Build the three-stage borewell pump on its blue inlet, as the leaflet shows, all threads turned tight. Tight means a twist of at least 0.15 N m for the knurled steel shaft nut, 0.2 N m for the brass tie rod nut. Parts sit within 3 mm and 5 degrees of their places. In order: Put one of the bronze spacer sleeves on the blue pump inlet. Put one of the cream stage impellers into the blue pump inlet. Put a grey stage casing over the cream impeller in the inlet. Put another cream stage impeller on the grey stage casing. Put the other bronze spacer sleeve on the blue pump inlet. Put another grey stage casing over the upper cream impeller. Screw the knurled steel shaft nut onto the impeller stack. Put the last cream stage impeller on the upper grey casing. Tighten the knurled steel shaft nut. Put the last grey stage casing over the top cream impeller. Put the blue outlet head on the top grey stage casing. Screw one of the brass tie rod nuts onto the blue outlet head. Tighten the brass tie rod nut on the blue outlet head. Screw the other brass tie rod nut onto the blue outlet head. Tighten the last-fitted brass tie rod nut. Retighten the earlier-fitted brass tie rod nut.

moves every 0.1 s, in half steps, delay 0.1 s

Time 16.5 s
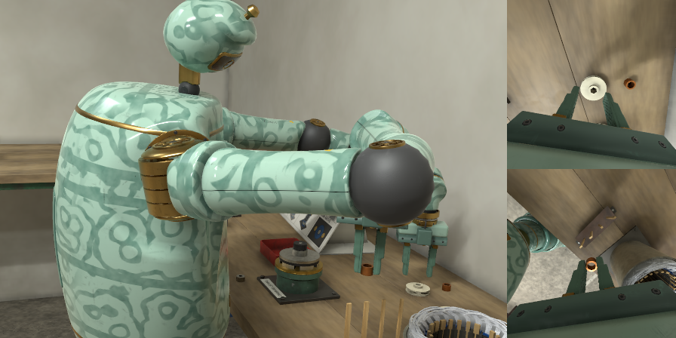C512 R555594480500600501599500483019e544541409 L607635587500600500600500490045e541560608

hold
hold
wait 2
L500504500500506500500
L503512499500514500500
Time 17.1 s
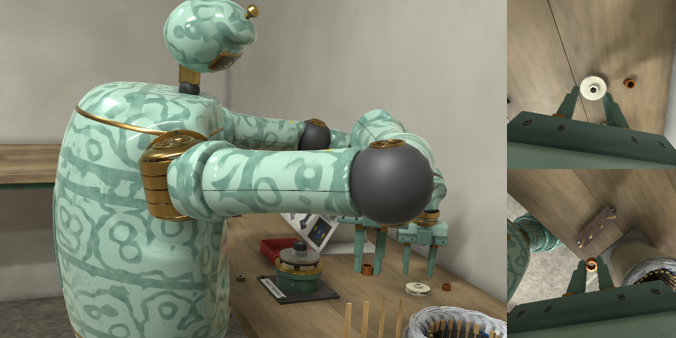C512 R555594480500600501599500483019e544541409 L608635587500600500599500488045e541560608

L503520497502522501500
L506524495502524501500
L503526497500516500500
L501522498
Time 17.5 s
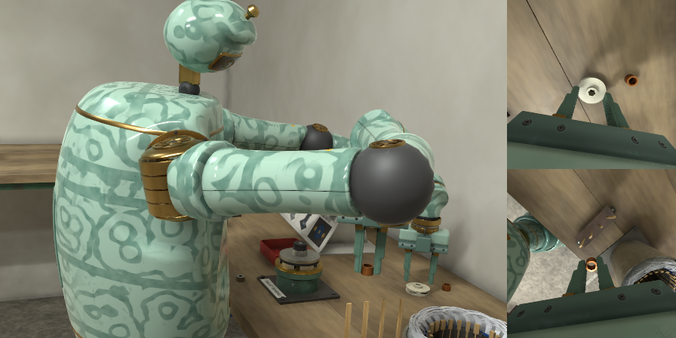C512 R555594480500600501599500483019e544541409 L609641586499600500596501474045e542563604

L499512502
hold
hold
L498498499501500498470
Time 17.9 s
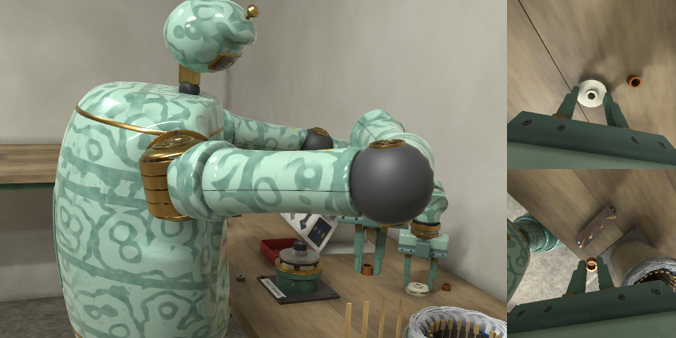C512 R555594480500600501599500483019e544541409 L609642586500600500596500473043e542564604

hold
hold
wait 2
L500500500500500500493
L500500500500500500504
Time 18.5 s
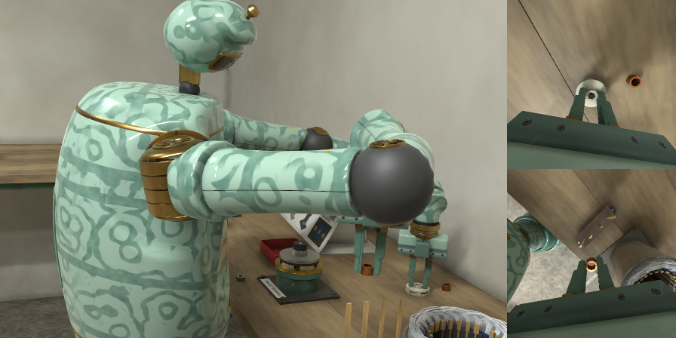C512 R555594480500600501599500483019e544541409 L609642586500600501596500473021e542564604

hold
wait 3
L498484499
L494464498500498500500
L487438489
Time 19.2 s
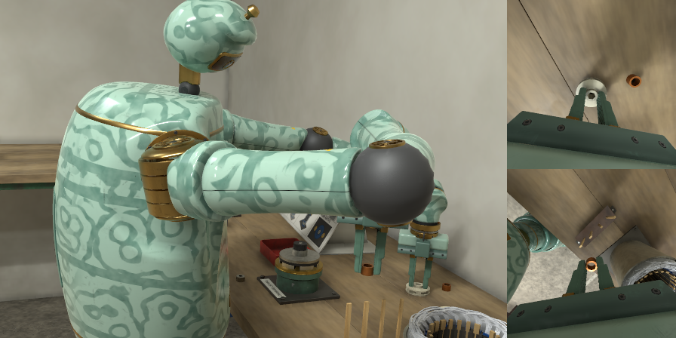C512 R555594480500600501599500483019e544541409 L608639586500600501597500474021e542562606

L475420480500496500500
L460418468499496502500
L444424457497496501500
L438430451497496501500
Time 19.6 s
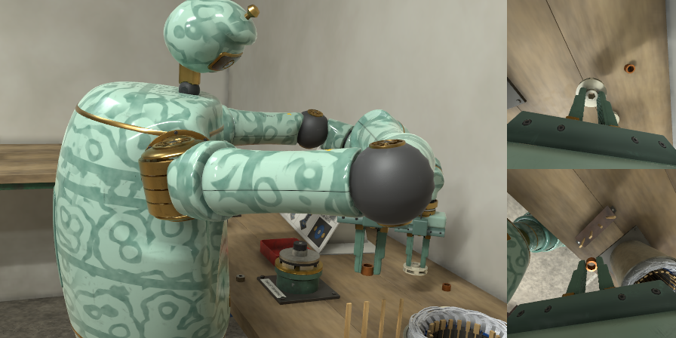C512 R555594480500600501599500483019e544541409 L602624581501600501597500476021e538550614

L437432449499496502500
L437432449499496502500
L437432449499496502500
L436432450499496502500
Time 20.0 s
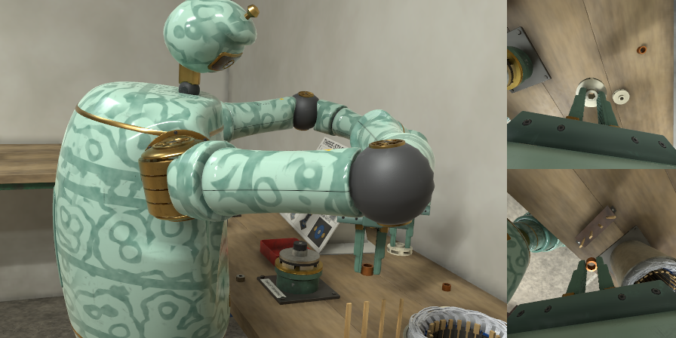C512 R555594480500600501599500483019e544541409 L588609570501600501598499479021e534541618

L437432449499496502500
L438434449499496502500e489454496
L441438454499496502500e492458493
L454452465
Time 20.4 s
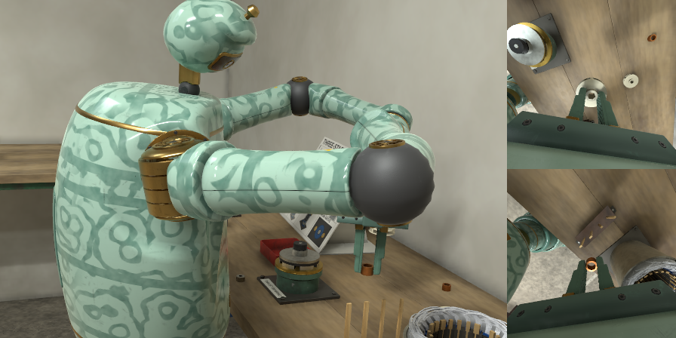C512 R555594480500600501599500483019e544541409 L575595560501600501598499482021e532532618

L470468476
L485486487
hold
L500498500
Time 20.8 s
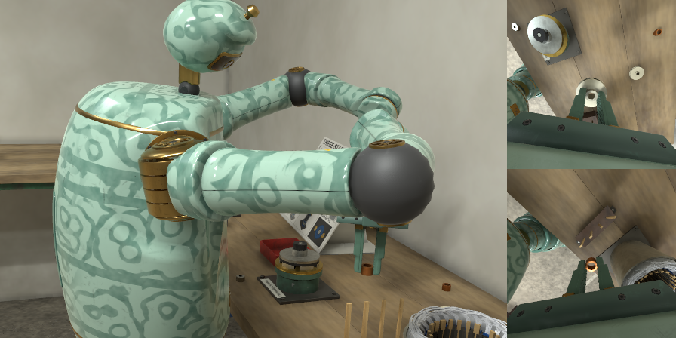C512 R555594480500600501599500483019e544541409 L569590556500600501598500483021e531530617

hold
hold
hold
B499503502
B497512506
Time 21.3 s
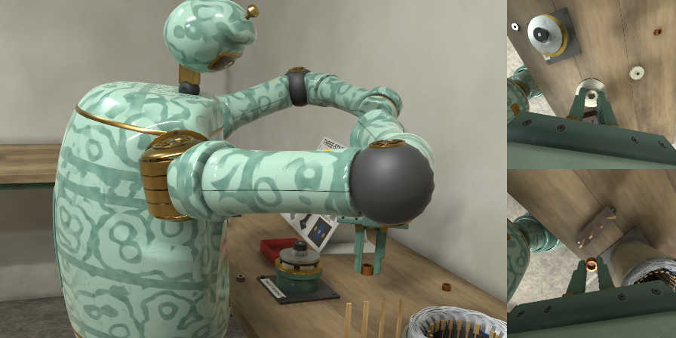C512 R555594481500600501599500483019e544541410 L569590556500600501599500483021e531530618

B493523512
B490533517
B489538520
B489538520
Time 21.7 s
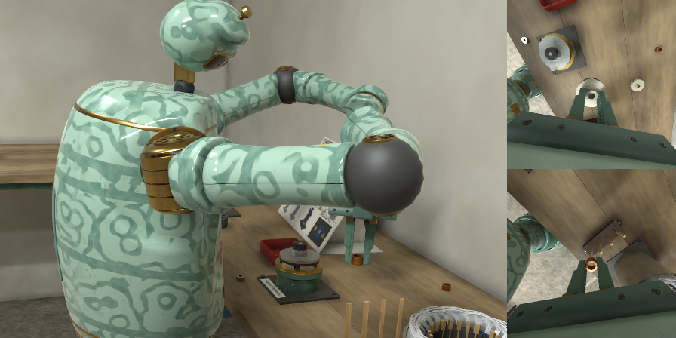C512 R551594498500600501599500488019e544541426 L562590574500600501599500487021e521530633

B490533518
B493525513
B496514507
B498508504
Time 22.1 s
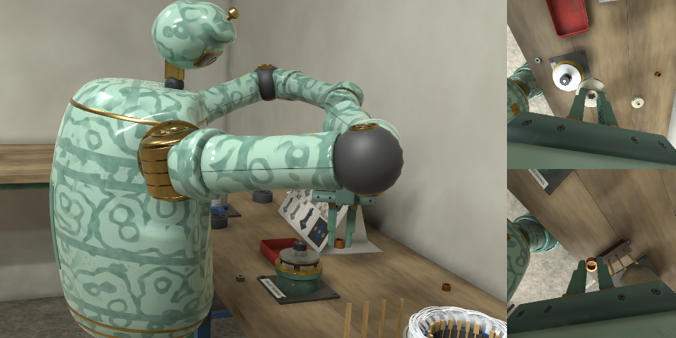C512 R547594513500600501600500492019e543541441 L555590590500600500600500492021e512530647

B498513507
B496524513
B493534518
B492540521
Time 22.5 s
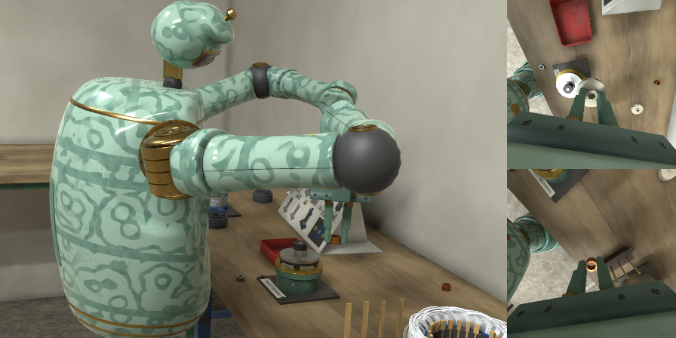C512 R545594525500600501600500495019e543541453 L550590601500600501600500495021e504530657

B492540521
B493533517
B495523512
B498512506
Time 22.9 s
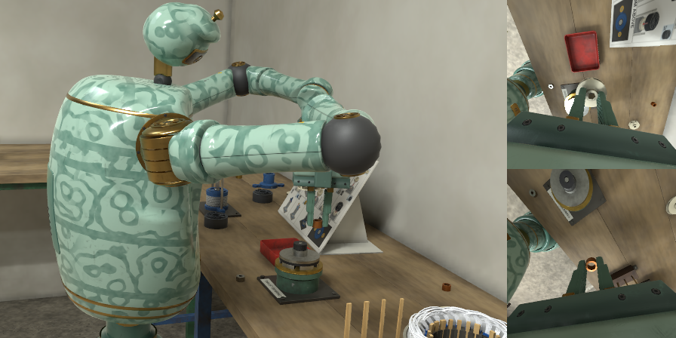C512 R539594545500600501600500501019e542541472 L540590622500600500600500500021e492530674

B499508504
B499516508
B497528515
B496538520
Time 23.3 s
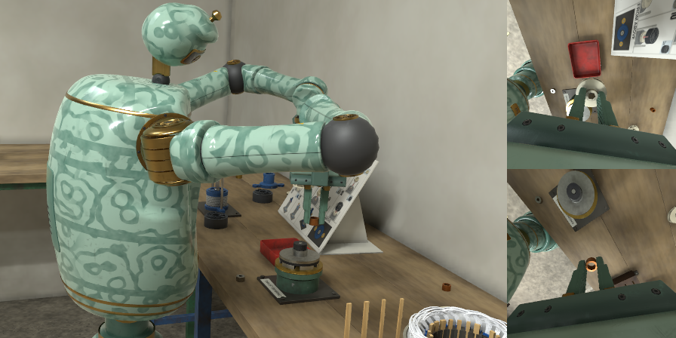C512 R538594552499600502600501503019e541541481 L537590628499600501600501503021e487530682

B495542521
B496539519
B497531516
B498520511
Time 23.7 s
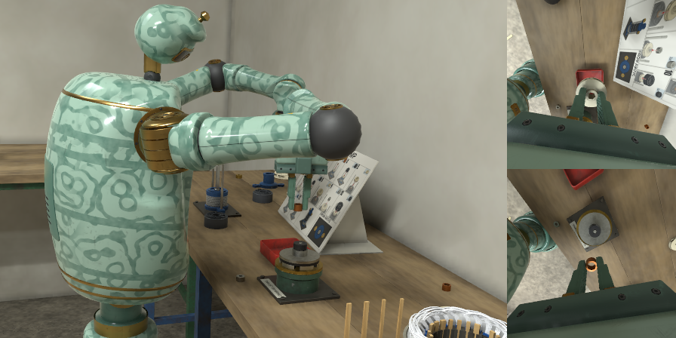C512 R531594574500600501600500509019e540541503 L525590651500600500600500509021e473530700

B498509505
B497509504
B495519508
B493530514
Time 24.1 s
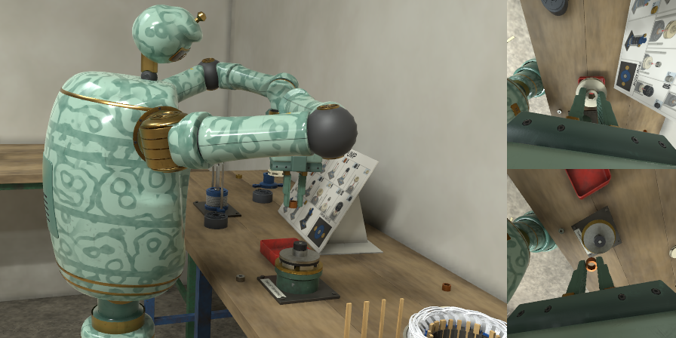C512 R529594579499600502599501511019e538541509 L522589656499600501599501510021e467530706

B490537518
B489540519
B490538518
B492531515
